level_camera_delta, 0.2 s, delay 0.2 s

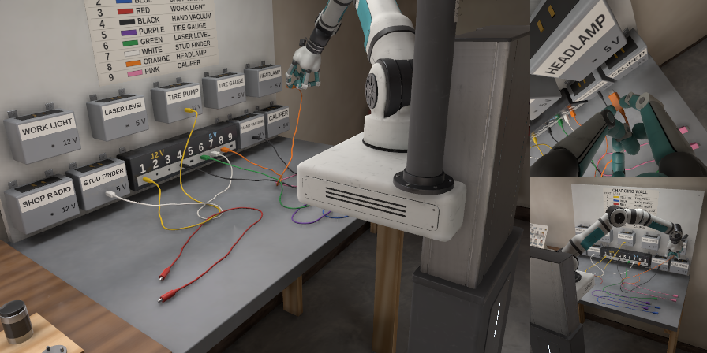R 87 278 1616, -45 83 34, 63 56 -54, 39, tips 0 28 100, 12 -1 145, 16 22 109, -16 22 108, -13 -1 146. Base. Camera 526, -2 36 93, 100 5 0

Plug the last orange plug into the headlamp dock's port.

R461508532501500500501t500500501i487501493m500500500r500500500l513501493 B500500500
